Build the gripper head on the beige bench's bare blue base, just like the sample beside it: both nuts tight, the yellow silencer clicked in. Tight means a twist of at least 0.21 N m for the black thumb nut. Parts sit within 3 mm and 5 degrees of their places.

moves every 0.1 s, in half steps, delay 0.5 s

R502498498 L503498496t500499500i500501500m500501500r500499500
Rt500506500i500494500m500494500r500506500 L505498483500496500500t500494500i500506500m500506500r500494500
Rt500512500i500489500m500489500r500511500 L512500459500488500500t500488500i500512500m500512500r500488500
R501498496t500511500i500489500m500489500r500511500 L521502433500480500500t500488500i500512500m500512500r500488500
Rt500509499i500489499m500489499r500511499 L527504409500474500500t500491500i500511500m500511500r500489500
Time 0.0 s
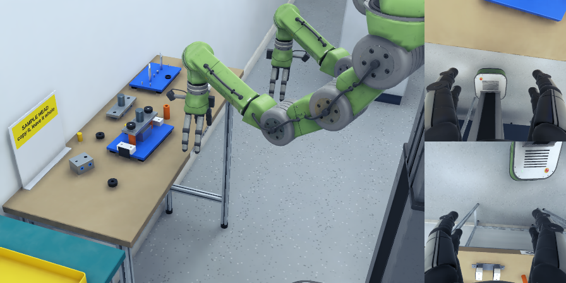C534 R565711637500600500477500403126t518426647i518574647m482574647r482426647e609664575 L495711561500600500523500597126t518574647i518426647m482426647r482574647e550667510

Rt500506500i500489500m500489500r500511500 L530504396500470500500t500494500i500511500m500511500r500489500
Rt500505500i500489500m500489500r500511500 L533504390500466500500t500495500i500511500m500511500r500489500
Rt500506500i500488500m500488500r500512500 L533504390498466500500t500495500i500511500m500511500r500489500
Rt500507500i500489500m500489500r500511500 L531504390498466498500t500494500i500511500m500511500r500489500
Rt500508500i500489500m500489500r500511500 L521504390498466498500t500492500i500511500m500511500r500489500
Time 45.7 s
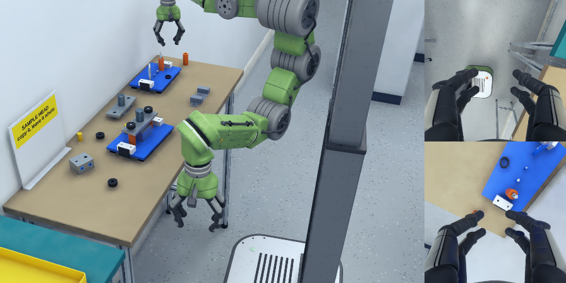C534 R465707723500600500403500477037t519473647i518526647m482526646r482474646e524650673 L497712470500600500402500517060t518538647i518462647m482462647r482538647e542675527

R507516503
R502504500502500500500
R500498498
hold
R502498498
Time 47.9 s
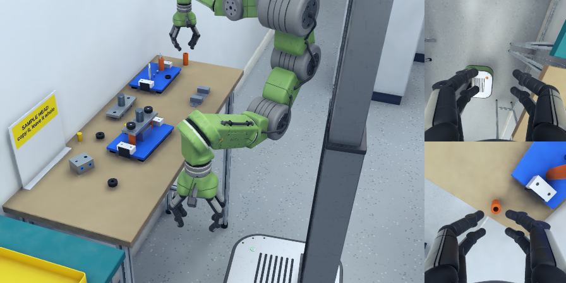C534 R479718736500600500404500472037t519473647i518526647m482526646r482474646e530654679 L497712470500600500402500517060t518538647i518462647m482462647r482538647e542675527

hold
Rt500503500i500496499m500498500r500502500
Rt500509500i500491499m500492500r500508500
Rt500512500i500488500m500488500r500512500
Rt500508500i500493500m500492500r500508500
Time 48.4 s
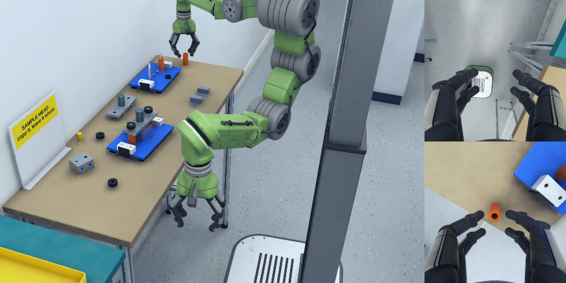C534 R478726735500600500404500472037t519473647i518526647m482526646r482474646e530656679 L497712470500600500402500517060t518538647i518462647m482462647r482538647e542675527

Rt500504498i500494498m500494498r500506498
Rt500508496i500487494m500489495r500511495
Rt500513494i500480491m500483492r500517492
Rt500513495
Rt500514495i500482493m500491497r500509497
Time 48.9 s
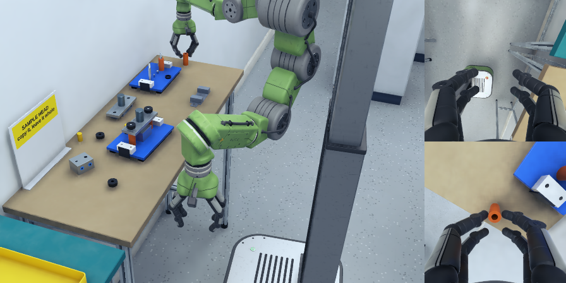C534 R478726735500600500404500472019t519482647i518518647m482518647r482481647e530656679 L497712470500600500402500517060t518538647i518462647m482462647r482538647e542675527

Rt500512496i500485495m500496499r500504499
Rt500507498i500491498m500502502r500498502
Rt500505499i500492498m500503502r500497502
Rt500505498
hold
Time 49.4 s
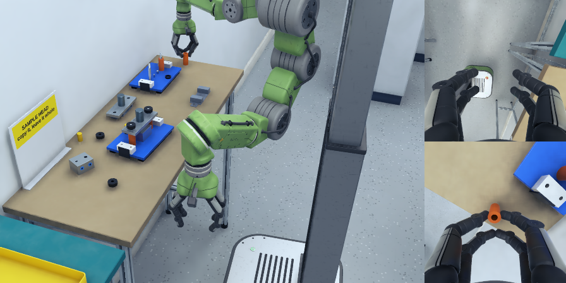C534 R478726735500600500404500472015t519484646i518515645m482506641r482494641e530656679 L497712470500600500402500517060t518538647i518462647m482462647r482538647e542675527

hold
R500474498500498500500
R499448494500496500500
R490428480500486500500t500507497i500490496m500499499r500501499
R480420464500474500500t500508497i500488495m500497498r500503498
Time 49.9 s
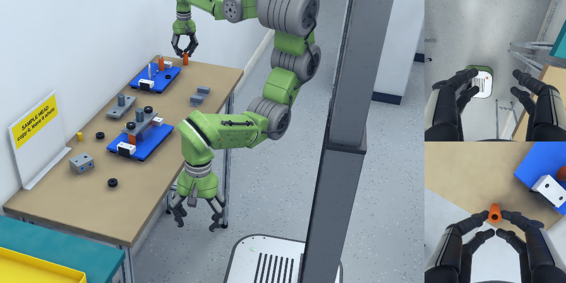C534 R478726735500600500404500472017t519484646i518516646m482508644r482491644e530656679 L497712470500600500402500517060t518538647i518462647m482462647r482538647e542675527

R471412450500462500500t500509497i500486495m500496498r500504498
R464412440500454500500t500511496i500484494m500495498r500505498
R458428433498448498500t500512495i500483493m500494497r500506497e476484475 Le500498500
R453448426498442498500t500513495i500481492m500492497r500508497
R446470417498434500500
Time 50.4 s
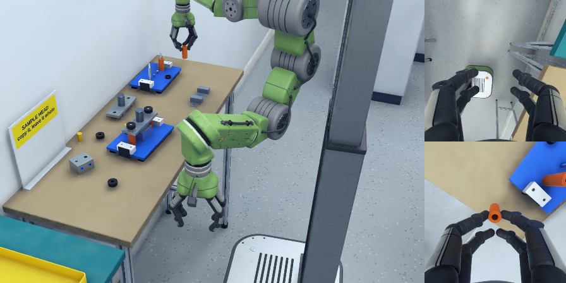C534 R476716733500600500406500465016t519484646i518516646m482508643r482492643e530654677 L497711470500600500402500517060t518538647i518462647m482462647r482538647e542675527

R442486408498428500500m500493497r500507497
R441494403498426500500
R441494403498426500500
R440494405500426500500
R444494410500430500500
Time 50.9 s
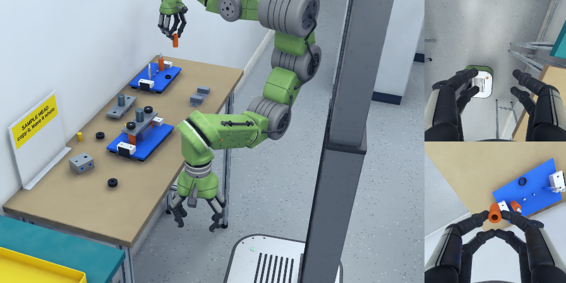C534 R466698717500600501431501428015t519484646i518515646m482506642r482494642e526651670 L497712470500600500402500517060t518538647i518462647m482462647r482538647e542675527

R455496426500442500500
R466500445498456502500
R482512468498474502500
R493522484500488502500t500509497i500487495m500499499r500501499
R501518496500496500500t500505498i500492497m500504501r500497501
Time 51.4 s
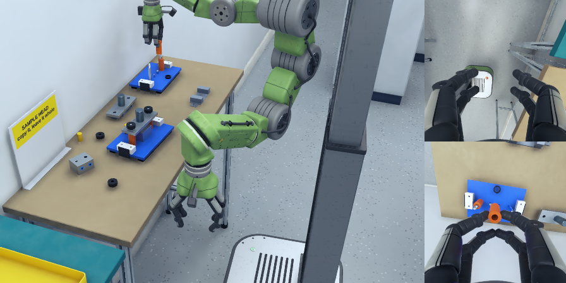C534 R450697692500600501490501401015t519484646i518515646m482506643r482494643e518651660 L497712470500600500402500517060t518538647i518462647m482462647r482538647e542675527

Rr500497501
Rm500502501
hold
hold
hold
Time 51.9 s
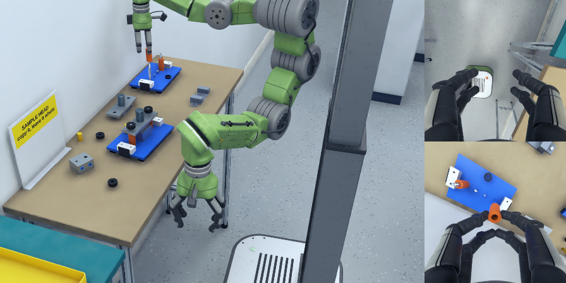C534 R443700682500600500518500402016t519484646i518516646m482506643r482493643e514651655 L497712470500600500402500517060t518538647i518462647m482462647r482538647e542675527

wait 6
R504504501
R504510501
R502512500
R502510498
R502510498
R504508501
R502504500
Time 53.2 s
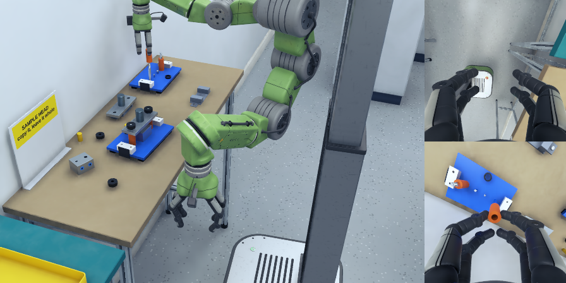C534 R443700682500600500518500402016t519483646i518516646m482509644r482491643e514652655 L497712470500600500402500517060t518538647i518462647m482462647r482538647e542675527

hold
hold
hold
R504518501
R504540501
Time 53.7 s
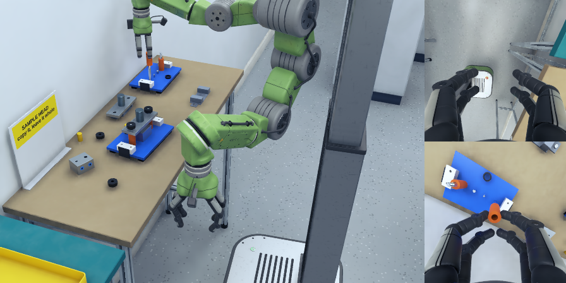C534 R443703682501600500518500402016t519483646i518516646m482509644r482491643e514653655 L497712470500600500402500517060t518538647i518462647m482462647r482538647e542675527

R504552501
R502550500t500507498i500491497m500499500r500501500
R502550500t500508497i500489496m500497499r500503499
R502546500t500510496i500487495m500495498r500505498
R504534501t500511495i500485494m500494497r500506497
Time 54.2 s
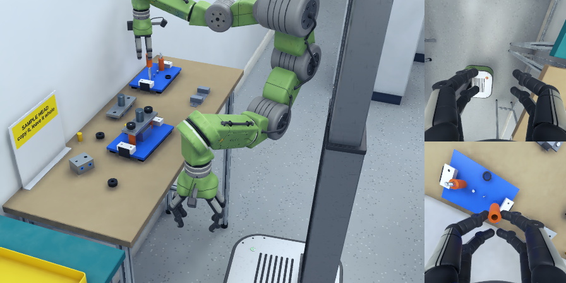C534 R443706682501600500518500402016t519483646i518516646m482509644r482491643e514654655 L497712470500600500402500517060t518538647i518462647m482462647r482538647e542675527

R502520498t500512495i500483493m500493497r500506497
R502508498t500510496i500485494m500496498r500504498
Rt500506498i500491497m500502501r500498501
Rt500505498i500492497m500503501r500497501
hold
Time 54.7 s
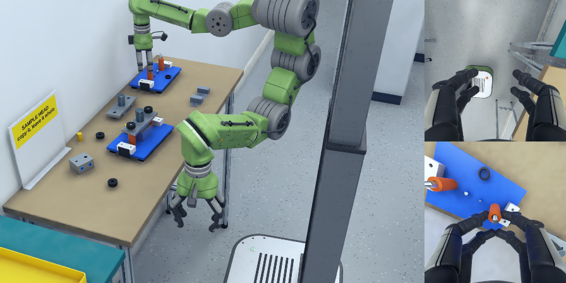C534 R443719682501600500518500402016t519484646i518516646m482507643r482493643e515658654 L497712470500600500402500517060t518538647i518462647m482462647r482538647e542675527

Rt500504498i500494498
Rt500502500i500498500m500499500r500501500
Rt500499500i500501500
Ri500501500m500500499r500500499
Rt500498500i500502500m500502500r500498500
Rt500498500i500502500m500503500r500497500
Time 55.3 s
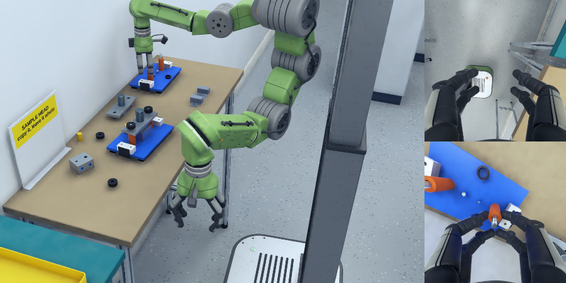C534 R443721682500600500518500402017t519483646i518516646m482509643r482491643e515659654 L497712470500600500402500517060t518538647i518462647m482462647r482538647e542675527

Rt500494500i500506500m500509501r500491501
Ri500506500m500512502r500488502
Ri500505500m500512503r500488503
Rt500498500i500503500m500509502
Rr500495502
Rm500503501r500497501
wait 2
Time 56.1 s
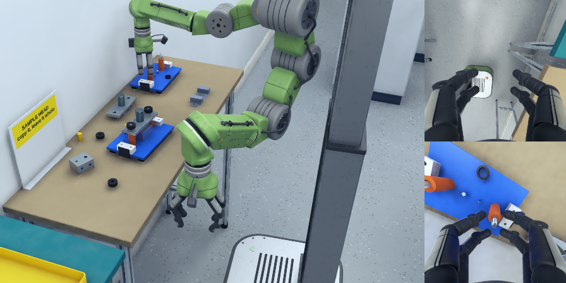C534 R443721682500600500518500402030t519476646i518523646m482517644r482483644e515659654 L497712470500600500402500517060t518538647i518462647m482462647r482538647e542675527

R502494500
R504472501
R504450501
R503436494
R505436485500498500500t500497500i500503500m500503500r500497500
R507450463500494500500t500491500i500509500m500509500r500491500
R512468437498492500500t500486500i500514500m500514500r500486500
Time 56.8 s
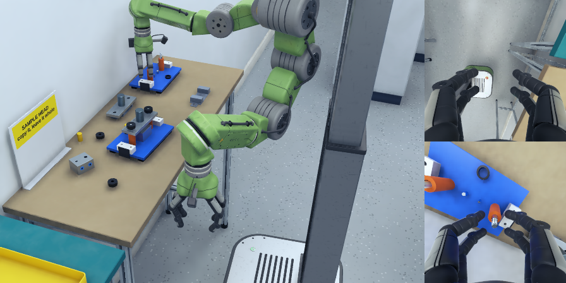C534 R443721682500600500518500402033t519475646i518525646m482525647r482476647e515659654 L497712470500600500402500517060t518538647i518462647m482462647r482538647e542675527

R516482413498488498500i500512500m500512500r500488500
R519488398498486498500
R521490390500486500500
R521492390500486500500
R519492390498484500500
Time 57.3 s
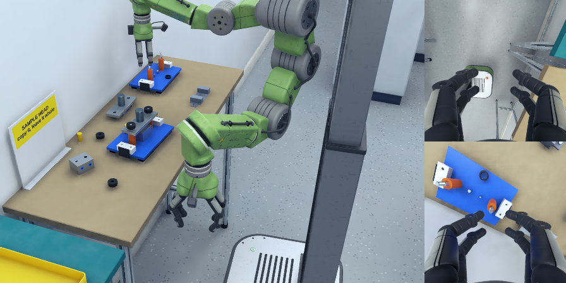C534 R443707678499600501520501402039t519472646i518527647m482527647r482473647e516656652 L497712470500600500402500517060t518538647i518462647m482462647r482538647e542675527

R519492390498484498500
R519490390498484498500
R518492392498484498500
R521492390498484500500
R521492390498486500500
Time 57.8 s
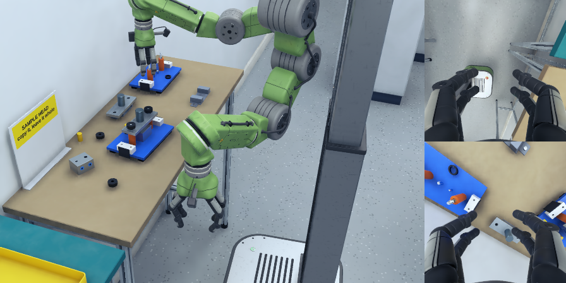C534 R448703653499600501531501405062t519461646i518539646m482539647r482461647e522659641 L497712470500600500402500517060t518538647i518462647m482462647r482538647e542675527

R520490392498486500500
R520490392498486500500
R520492392498484500500
R518492393498484500500
R517494397498486500500
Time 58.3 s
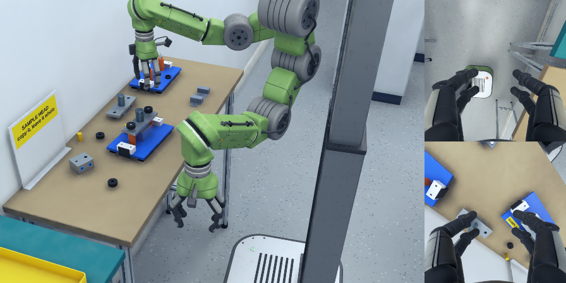C534 R452701624500600501544501410062t519461646i518539646m482539647r482461647e527659629 L497712470500600500402500517060t518538647i518462647m482462647r482538647e542675527

R518494406498488500500
R516496426498490500500
R512496447498492500500
R507496473
hold
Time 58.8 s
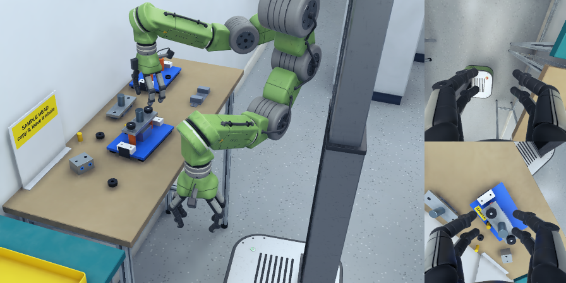C534 R456699596500600501556501417062t519461646i518539646m482539647r482461647e528656618 L497712470500600500402500517060t518538647i518462647m482462647r482538647e542675527

hold
hold
hold
hold
B506506500
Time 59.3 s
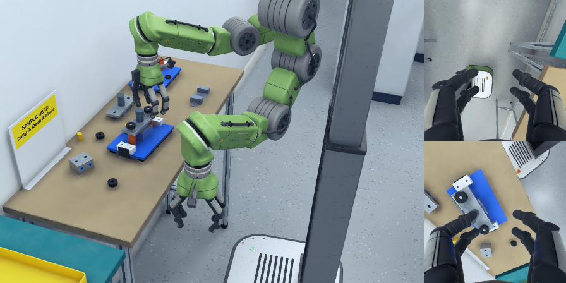C534 R459699578500600500562500422062t519461646i518539646m482539647r482461647e527654611 L497712470500600500402500517060t518538647i518462647m482462647r482538647e542675527

B516515500
B527526499
B535534499
B541540499
B544542500
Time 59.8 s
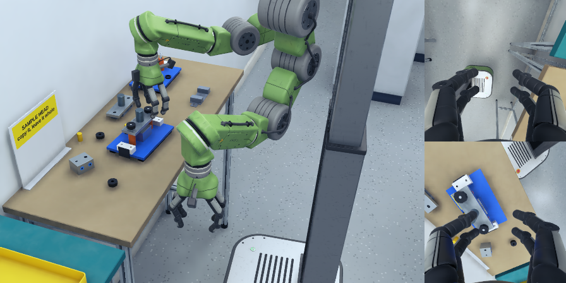C534 R459698578500600500562500422062t519461646i518539646m482539647r482461647e527654611 L497712470500600500402500517060t518538647i518462647m482462647r482538647e542675527

B542540500
B536535500
B527527499
B516516499
hold
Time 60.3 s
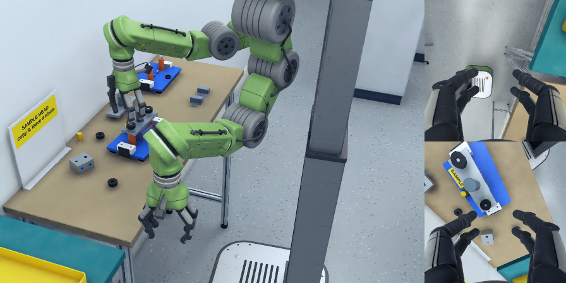C534 R440698567500600500562500422062t519461646i518539646m482539647r482461647e510654601 L477712459500600500402500518060t518538647i518462647m482462647r482538647e525675517

hold
hold
hold
hold
hold
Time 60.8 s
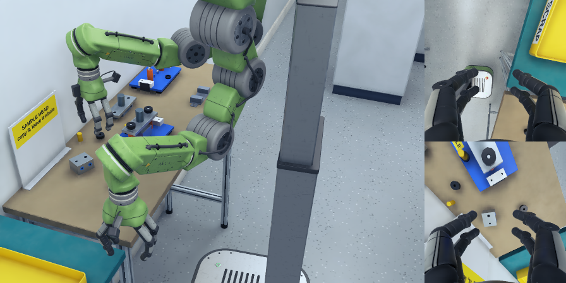C534 R421699556501600500562500422062t519461646i518539646m482539647r482461647e491654590 L458712448500600500402500518060t518538647i518462647m482462647r482538647e505675506

hold
hold
hold
hold
R492516499500498500500
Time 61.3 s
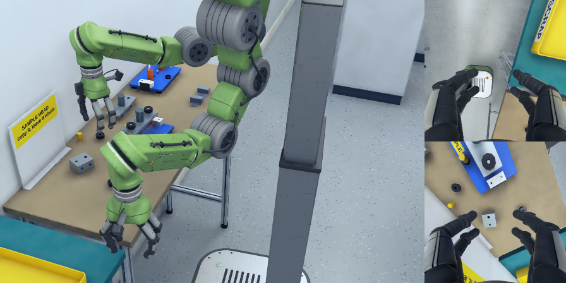C534 R423698557500600500562500422062t519461646i518539646m482539647r482461647e490654589 L460712449500600500402500518060t518538647i518462647m482462647r482538647e505675505

R474536489500494500500
R459558482500492500500
R451570481500490502500
R449572480500490502500
R454566483499490504500
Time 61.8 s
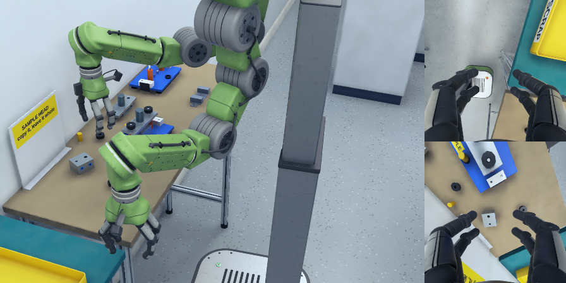C534 R422698557500600500562500422062t519461646i518539646m482539647r482461647e490654589 L460711449500600500402500518060t518538647i518462647m482462647r482538647e505675506

R470554488
R485544495499496504500
R494524499
hold
hold
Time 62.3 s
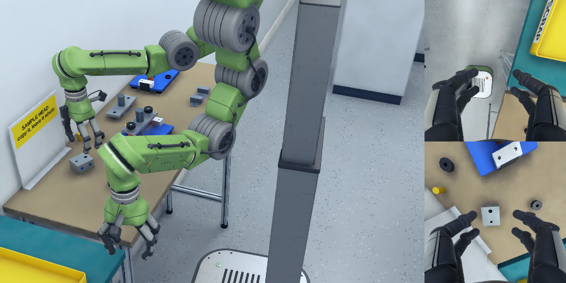C534 R411715552502600500568499427062t519461646i518539646m482539647r482461647e481655586 L459712448500600500402500518060t518538647i518462647m482462647r482538647e505675506

hold
hold
hold
hold
R505514507
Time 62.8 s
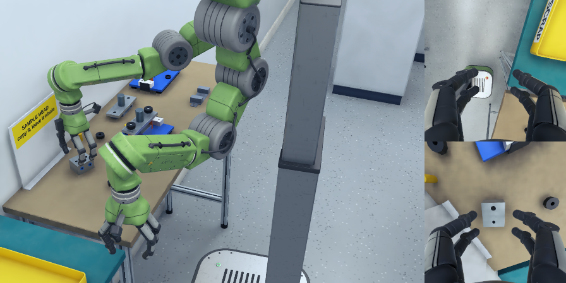C534 R407723551500600500570500429062t519461646i518539646m482539647r482461647e477654584 L460712449500600500402500518060t518538647i518462647m482462647r482538647e505675506

R508530514
R508538514
R503534507
R502520502
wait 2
R504498501t500503500i500497500m500497500r500503500
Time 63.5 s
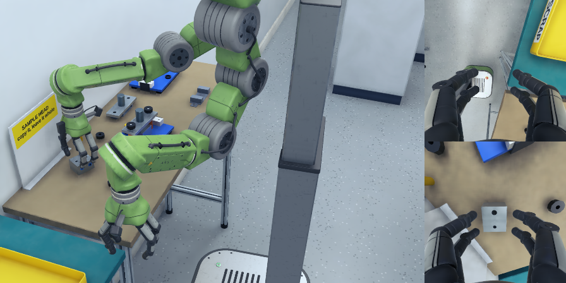C534 R408727552500600500570500428062t519461646i518539646m482539647r482461647e478655584 L460712449500600500402500518060t518538647i518462647m482462647r482538647e505675506

Rt500508500i500492500m500492500r500508500
Rt500503500i500496500m500496500r500504500
Rt500512498i500482497m500482497r500518497
Rt500503500i500497500m500497500r500503500
Rt500504500i500496500m500496500r500504500
Rt500506499i500490498m500489498r500511498
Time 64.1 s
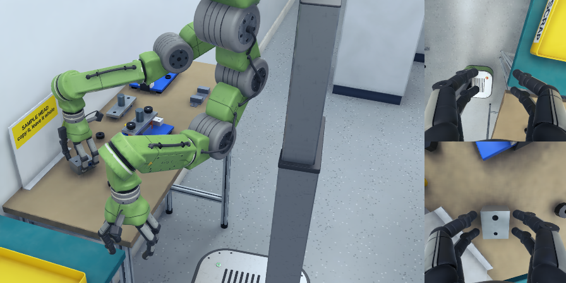C534 R408731553500600500570500428062t519461646i518539646m482539647r482461647e477656584 L460712449500600500402500518060t518538647i518462647m482462647r482538647e505675506

Rt500517495i500475492m500474492r500526492
Rt500525492i500464486m500464486r500536486
Rt500522493i500468488m500468487r500533487
Rt500519494i500471490m500471489r500530489
Rt500517495i500474492m500474491r500526491
Rt500515496i500477493m500476492r500524492
Ri500478493m500477493r500523493
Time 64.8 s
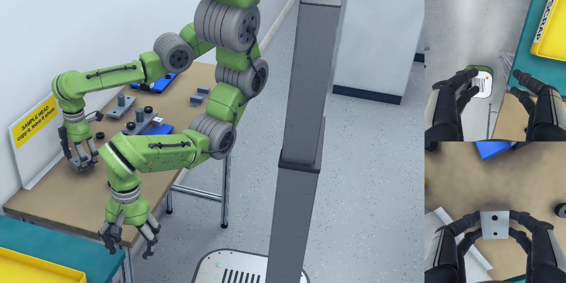C534 R408731553500600500570500428042t519470646i518529646m482529646r482471646e477656584 L460712449500600500402500518060t518538647i518462647m482462647r482538647e505675506

Rt500514496m500478493r500522493
R502496500t500513497i500480494m500479494r500521494
R504474503
R504450509
R511438528500498500500m500480494
R519440552500496500500
R526442576500492500500
R529446593500492500500
R533462604500490498500i500481495r500520494
R535476608500490498500
R536484611500490498500
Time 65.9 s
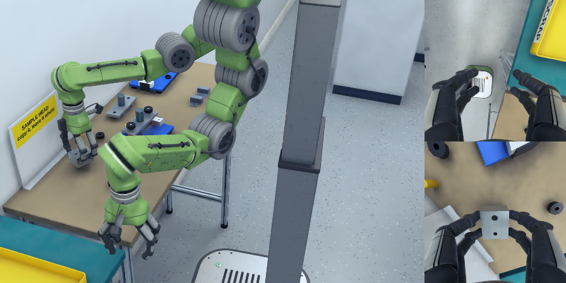C534 R408723555500600500570500429042t519470646i518529646m482529646r482471646e479657586 L459712448500600500402500518060t518538647i518462647m482462647r482538647e505675506

R534486612500490498500
R536486613502490498500e533518543
R536486613502490498500e531516540
R536486613502490498500e528512538
R536486613500488498500
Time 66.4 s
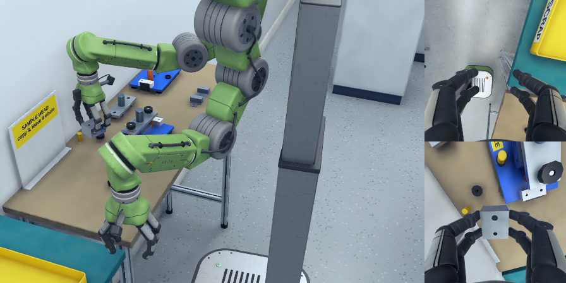C534 R415712578499600499575500434042t519470646i518529646m482529646r482470646e490662598 L460712449500600500402500518060t518538647i518462647m482462647r482538647e505675506

R536488613500488498500
R536486611502490500500
R536486611502490500500e523488531 Le500502500
R536486611502490500500e518484532
R536486611500490498500t500512497i500482495m500481495
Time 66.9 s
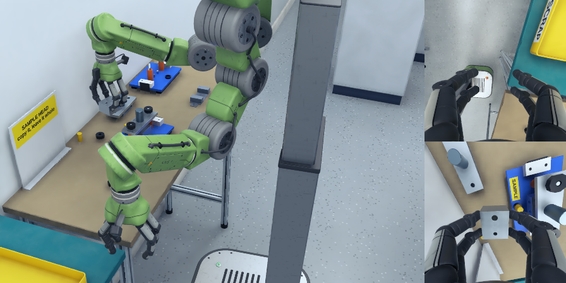C534 R424709606499600500581500441042t519470646i518529646m482529646r482470646e499666609 L460712449500600500402500518060t518538647i518462647m482462647r482538647e505675505

R537488609502490498500
R534486610502490500500
R535486608502490500500
R534486610502490500500
R537490609502490500500
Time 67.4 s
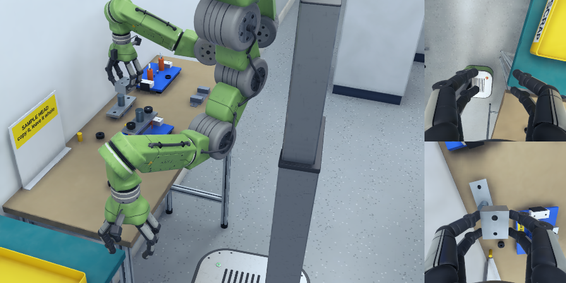C534 R433706634499600499586500449042t519470646i518529646m482529646r482470646e505665618 L459712449500600500402500518060t518538647i518462647m482462647r482538647e505675505

R537494609500490500500
R537496609502490500500
R533498604502492500500
R531502593502492500500
R524518570502494500500
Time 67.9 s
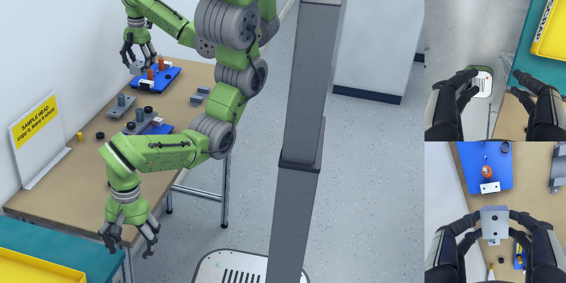C534 R441703662500600499590500457043t519470646i518529646m482529646r482471646e506664627 L460712449500600500402500518060t518538647i518462647m482462647r482538647e505675505

R514538543502496500500
R507552520
R503558505
R501556496
R501548496502500500500
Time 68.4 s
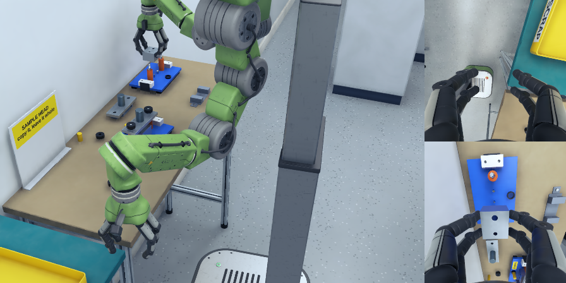C534 R450703690500600499594500465043t519470646i518529646m482529646r482471646e504663640 L460712449500600500402500518060t518538647i518462647m482462647r482538647e505675505

R501526496
hold
hold
R502498498
hold
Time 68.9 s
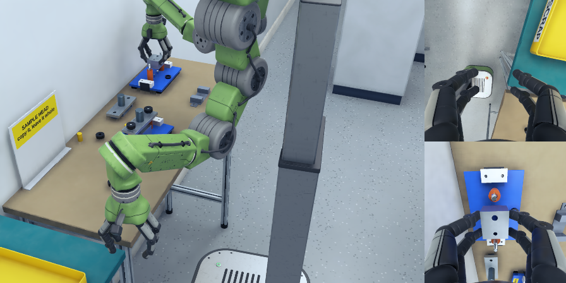C534 R452716696500600499594500467043t519470646i518529646m482529646r482471646e505669642 L460712449500600500402500518060t518538647i518462647m482462647r482538647e505675505

hold
hold
hold
hold
hold
R500498498
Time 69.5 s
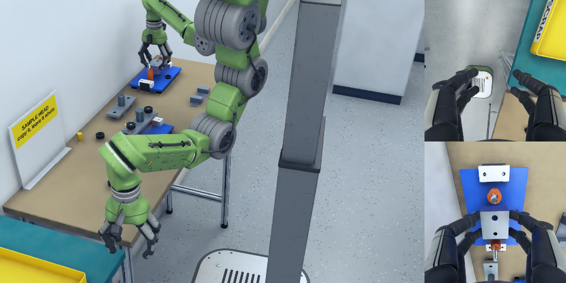C534 R452720696500600500594500467043t519470646i518529646m482529646r482471646e506670642 L460712449500600500402500518060t518538647i518462647m482462647r482538647e505675505

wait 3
R501502496
R501510494
R501514496
R502512498
R502514498
R502518498
hold
hold
R502502498
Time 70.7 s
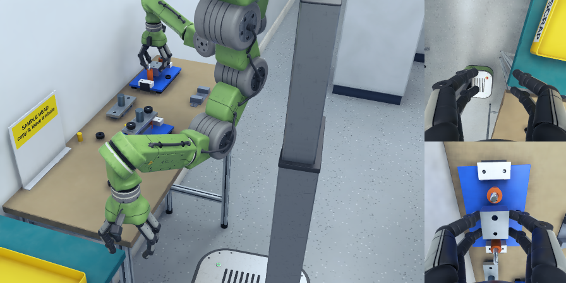C534 R452722695500600500594500467043t519470646i518529646m482529646r482471646e506671641 L460712449500600500402500518060t518538647i518462647m482462647r482538647e505675505

hold
Rt500509498i500486497m500485496r500515496
Rt500503499i500495499m500495499r500505499
Rt500499500i500501500m500501500r500499500
Rt500499500i500501500m500501500r500499500
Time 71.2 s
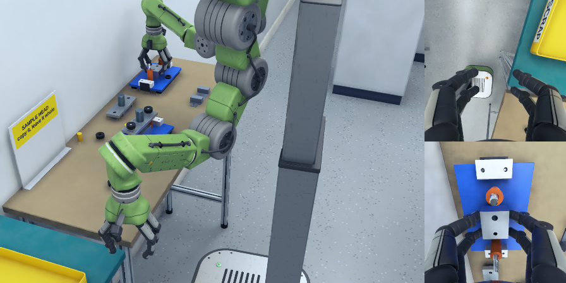C534 R452725695500600500594500467042t519470646i518529646m482529646r482471646e506672641 L460712449500600500402500518060t518538647i518462647m482462647r482538647e505675505

Rt500498500i500502500m500502500r500499500
Rt500498500i500502500m500502500r500498500
Rt500494500i500506500m500507500r500494500
R502498500i500506500r500493500
Rr500495500
Ri500503500
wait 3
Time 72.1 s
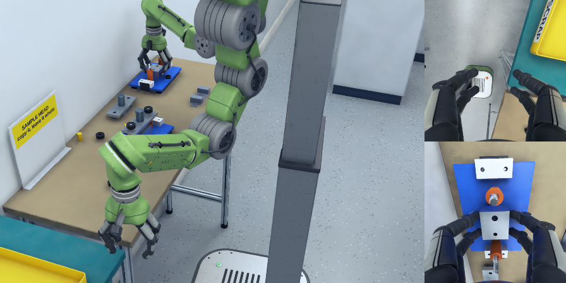C534 R452726695500600500594500467050t519466646i518533646m482533647r482467646e506672641 L460712449500600500402500518060t518538647i518462647m482462647r482538647e505675505

hold
R502494498
R502474498
R502452500
R500436500
R501432496t500497500i500503500m500503500r500497500
R496436487
R491446474
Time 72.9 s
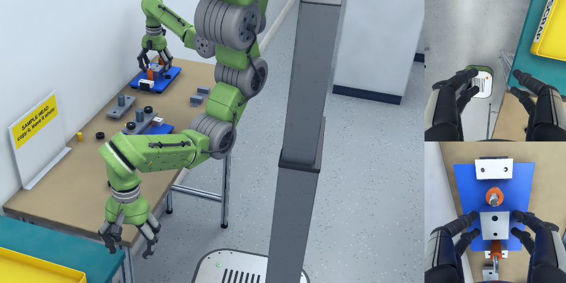C534 R452725695500600500594500467059t519462646i518538646m482538646r482462646e506672641 L460712449500600500402500518060t518538647i518462647m482462647r482538647e505675505

R479466449m500501500
R468484429
R464496412
R459498405
R458502401
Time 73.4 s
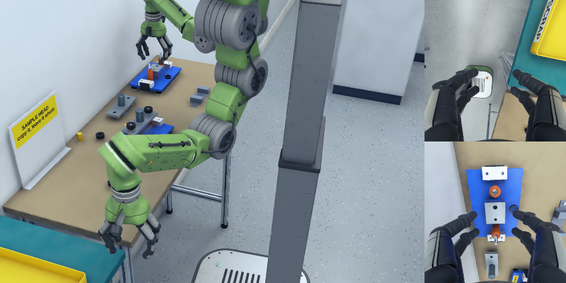C534 R451710694499600500594501467063t519460646i518539646m482539646r482460646e505667641 L460712449500600500402500518060t518538647i518462647m482462647r482538647e505675505

R458508401
R459518403
R459524405
R460528407
R462528409
